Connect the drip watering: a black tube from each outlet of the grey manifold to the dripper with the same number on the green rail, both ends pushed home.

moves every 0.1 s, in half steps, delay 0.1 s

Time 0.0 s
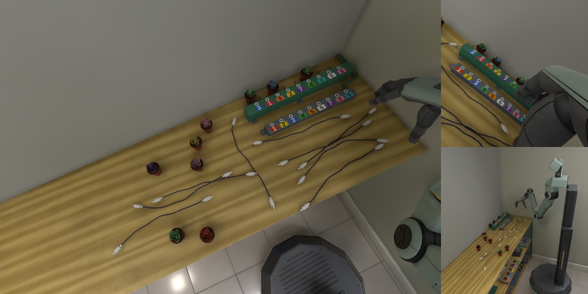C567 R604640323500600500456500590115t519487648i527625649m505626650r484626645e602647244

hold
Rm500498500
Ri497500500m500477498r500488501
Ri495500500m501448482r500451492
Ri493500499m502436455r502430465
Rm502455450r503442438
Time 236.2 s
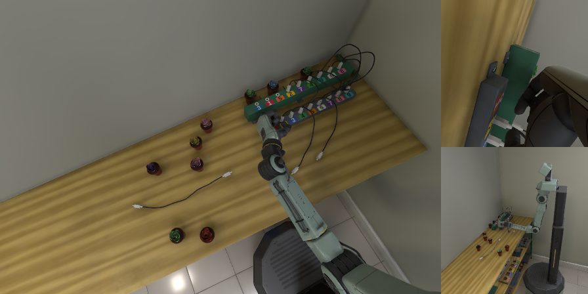C567 R540694357569537562432502573015t521532629i523580631m508553583r487551573e565673226

R508436473476498522500r500498504
R513440473473498525500m500500502
R521452474473498525500
R528466478473498525500r500500501
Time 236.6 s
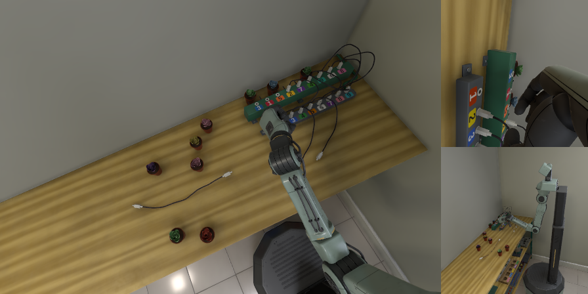C567 R541682351560558555430503572014t522533629i523579631m508552589r487548579e565673226

R536482479473498525500
R542494480473498525500
R549504481473498525500
R551510482473498525500
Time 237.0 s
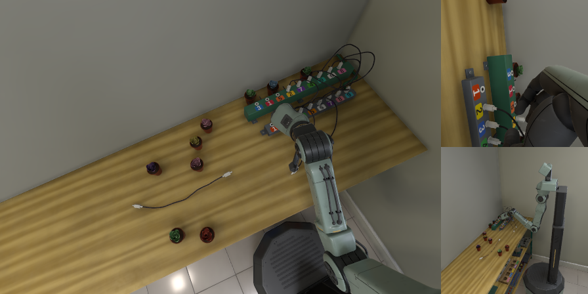C567 R548678345546578543428504569013t522533629i523579631m508553589r487548580e566672231

R550512484473500525500
R550512484473500525500
R552512485473498525500
R552512483473498525500
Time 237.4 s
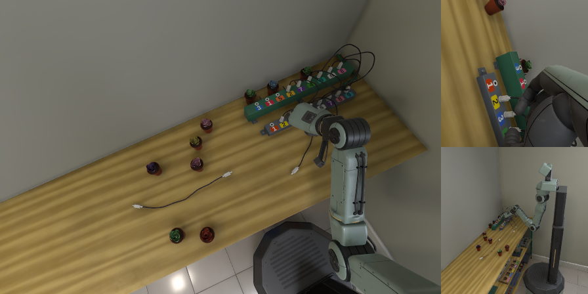C567 R558681340529592527426503567013t522533629i523579631m508553589r487548580e570671236

R552514483473498525500
R551520480475498526500
R554530479476500526500
R556544475476500526500
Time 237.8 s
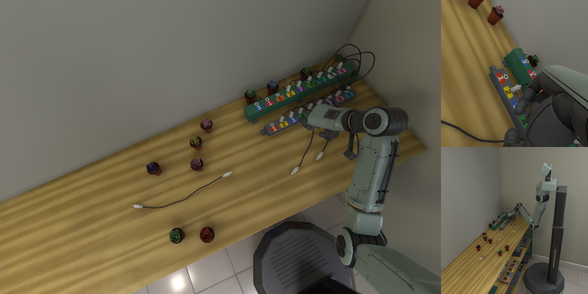C567 R568685336509599509424501565014t522533629i523579631m508553589r487548580e577670242

R550554475477500525500
R542558478479500521500
R532550484482498516500
R521538488484496510500
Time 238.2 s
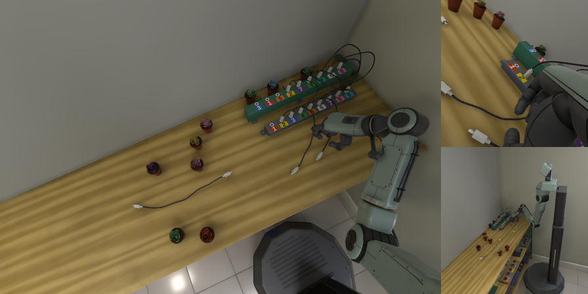C567 R578696330490599492424498565014t522533629i523579631m508553589r487548580e582669243

R512524493487496505500
R506514496492496503500
R503506499496498500500
hold
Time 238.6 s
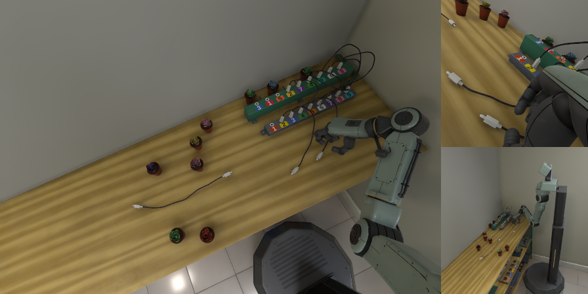C567 R582702327484597482422499562014t522533629i523579631m508553589r487548580e585668246

hold
R487510490
R474520479500502500500
R473526478500504500500
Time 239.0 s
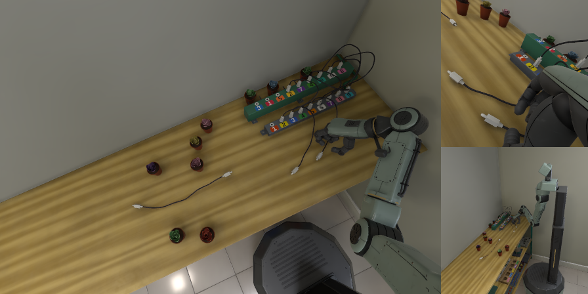C567 R581703326485597481422500562014t522533629i523579631m508553589r487548580e585668245

R479528483t500501500i500498500
R489528490t500505500i501494500
R497524496
Ri501494500
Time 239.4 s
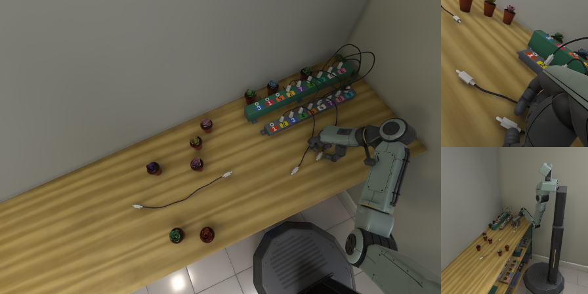C567 R576709323485597481423500564011t522535629i523577631m508553589r487548580e581670239

Ri501494500
R498500499t500501500i501495500
R498500499t500502500i500494500
Rt500503500i500495500
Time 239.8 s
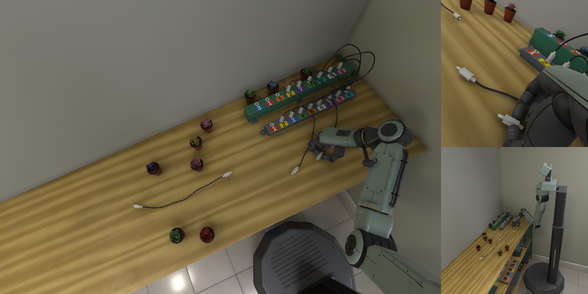C567 R576711323484597481423500564003t522539629i525569631m508553589r487548580e581670239

Rt500504500i500494500
Rt501503498i501496497m500500499r500500499
Ri501497497m500500498r500501498
Rt500506498i501495497m500500497r500501497
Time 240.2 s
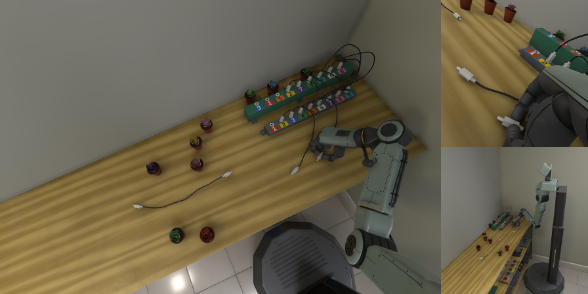C567 R576711323485597481423500564000t522540629i525566632m508552589r487548580e581670239

hold
Rt500506498m500500498r500500498
R500494500503502499500t501506497i501494497
R500486500t501507497m500500499r500500499
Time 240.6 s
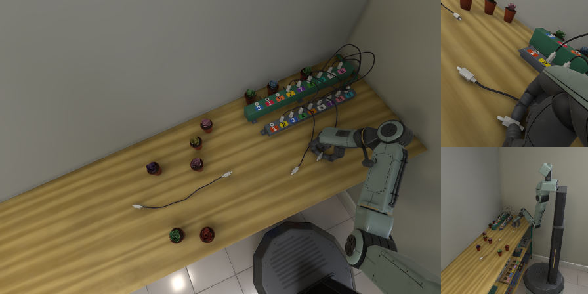C567 R576711323485597481423500564000t522540629i525566631m508553586r487549577e581670239

R500476500504502500500i502493496m500500499r500500499
R498464504505502498500t501508497i502492496r500500499
R493450510511502492500
R488436521518500486500t501509496i501491495m500500499r500500499
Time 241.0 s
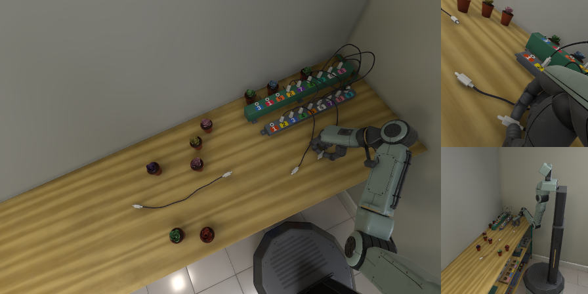C567 R576705323485598485424499565000t523541629i526566631m508553585r487549575e581671238

R482430529522498482500
R479428534525496479500t500510495i501490494m500500499
R478426536527496475500
R478426536527496475500t501511495i502489494m500500499r500500499
